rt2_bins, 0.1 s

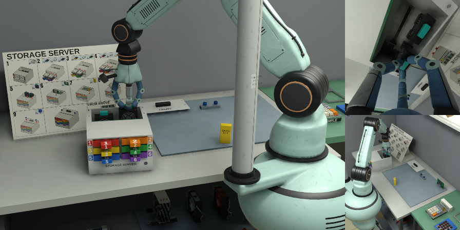R 442 309 143, 2 0 -100, 96 -28 2, 16, tips 0 -6 145, 18 10 146, -18 11 146. Base. Camera -859 803 763, 81 -41 -43, -44 -90 2

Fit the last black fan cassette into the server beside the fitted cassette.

0 128 128 123 128 128 128 253 128 128 128 128 128 128 128 128 128 128 128 128
